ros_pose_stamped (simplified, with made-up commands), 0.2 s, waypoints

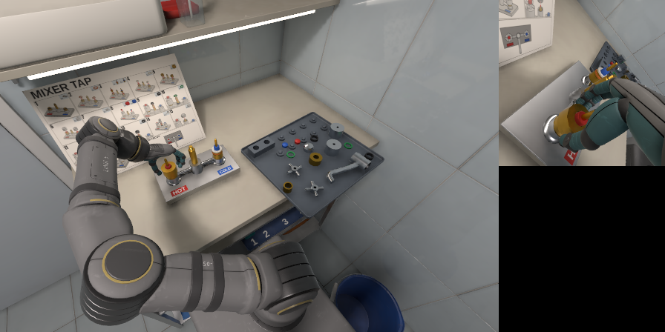R 485 72 83, 0 1 -100, -1 -100 -1, 48, tips 13 9 105, 20 69 106, 5 70 106. Base. Head -34 50. Camera 4 116 591, 53 -36 -76, -56 -83 0
pose: {position: {x: 0.4849, y: 0.0725, z: 0.0827}, orientation: {x: -1.000, y: 0.004, z: -0.001, w: 0.003}}
gripper: {position: 0.0476}
thumb: {thumb_x: 0.0127, thumb_y: 0.0092, thumb_z: 0.1047}
index: {index_x: 0.0198, index_y: 0.0692, index_z: 0.1060}
middle: {middle_x: 0.0054, middle_y: 0.0695, middle_z: 0.1055}
base: {forward: 0.0000, left: 0.0000, turn_left: 0.000}
head: {pan: -0.600, tilt: 0.871}

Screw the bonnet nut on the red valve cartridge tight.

pose: {position: {x: 0.4841, y: 0.0724, z: 0.0835}, orientation: {x: -0.952, y: -0.306, z: 0.002, w: 0.000}}
gripper: {position: 0.0478}
thumb: {thumb_x: 0.0129, thumb_y: 0.0089, thumb_z: 0.1047}
index: {index_x: 0.0199, index_y: 0.0691, index_z: 0.1060}
middle: {middle_x: 0.0053, middle_y: 0.0696, middle_z: 0.1055}
base: {forward: 0.0000, left: 0.0001, turn_left: 0.000}
head: {pan: -0.602, tilt: 0.872}
